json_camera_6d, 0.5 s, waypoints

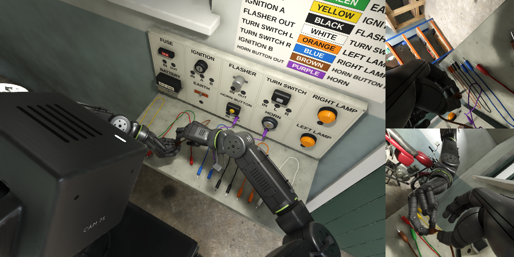R -26 38 815, -39 21 89, -81 -54 -23, 21, tips 13 22 104, 20 56 105, 6 56 105, -8 33 56, -18 32 50. L -57 57 864, 82 -15 56, -33 -91 24, 7, tips 12 -28 105, 20 -47 106, 6 -47 106, -8 -35 47, -18 -35 43. Base. Camera 868, -1 -54 -84
{"right": {"position": [-0.026, 0.038, 0.815], "rotation": [-0.439, 0.812, -0.385, -0.807, -0.544, -0.228], "gripper": 0.021, "thumb": [0.013, 0.022, 0.104], "index": [0.020, 0.056, 0.105], "middle": [0.006, 0.056, 0.105], "ring": [-0.008, 0.033, 0.056], "little": [-0.018, 0.032, 0.050]}, "left": {"position": [-0.057, 0.057, 0.864], "rotation": [-0.473, 0.377, 0.796, -0.327, -0.914, 0.239], "gripper": 0.007, "thumb": [0.012, -0.028, 0.105], "index": [0.020, -0.047, 0.106], "middle": [0.006, -0.047, 0.106], "ring": [-0.008, -0.035, 0.047], "little": [-0.018, -0.035, 0.043]}, "base": [0.000, 0.000, 0.000]}

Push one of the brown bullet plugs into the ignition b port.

{"right": {"position": [-0.042, 0.047, 0.848], "rotation": [-0.442, 0.809, -0.388, -0.793, -0.554, -0.252], "gripper": 0.021, "thumb": [0.013, 0.022, 0.105], "index": [0.020, 0.056, 0.105], "middle": [0.006, 0.057, 0.105], "ring": [-0.008, 0.033, 0.056], "little": [-0.018, 0.033, 0.050]}, "left": {"position": [-0.057, 0.056, 0.864], "rotation": [-0.472, 0.378, 0.796, -0.327, -0.914, 0.239], "gripper": 0.000, "thumb": [0.014, -0.044, 0.100], "index": [0.019, -0.039, 0.103], "middle": [0.005, -0.040, 0.102], "ring": [-0.009, -0.034, 0.048], "little": [-0.018, -0.035, 0.043]}, "base": [0.000, 0.000, 0.000]}
